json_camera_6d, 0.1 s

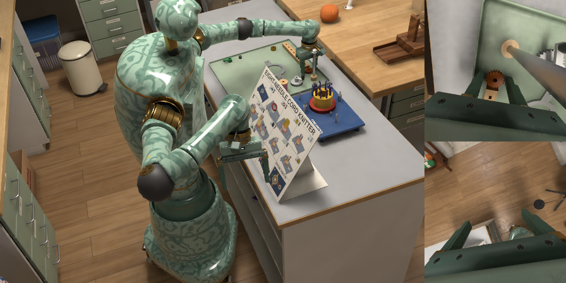R 94 112 1279, 16 94 31, -98 17 -3, 110. L 441 -329 2084, 13 72 68, -94 31 -16, 48. Base. Camera 1241, -12 -73 -68
{"right": {"position": [0.094, 0.112, 1.279], "rotation": [0.077, 0.298, -0.951, -0.985, 0.172, -0.025], "gripper": 0.110}, "left": {"position": [0.441, -0.329, 2.084], "rotation": [0.325, 0.616, -0.717, -0.937, 0.310, -0.158], "gripper": 0.048}, "base": [0.000, 0.000, 0.000]}

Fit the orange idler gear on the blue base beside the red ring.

{"right": {"position": [0.094, 0.112, 1.279], "rotation": [0.077, 0.298, -0.951, -0.985, 0.172, -0.025], "gripper": 0.110}, "left": {"position": [0.441, -0.329, 2.083], "rotation": [0.325, 0.616, -0.718, -0.937, 0.311, -0.157], "gripper": 0.031}, "base": [0.000, 0.000, 0.000]}
